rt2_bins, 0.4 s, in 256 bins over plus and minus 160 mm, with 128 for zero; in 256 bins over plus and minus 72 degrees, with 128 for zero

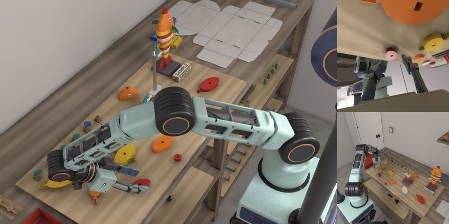R 415 206 58, -41 -62 -67, 84 -55 0, 61. Base. Camera -76 821 1121, 37 -61 -70, -85 -52 0

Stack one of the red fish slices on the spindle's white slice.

0 128 128 116 128 128 128 143 128 128 128
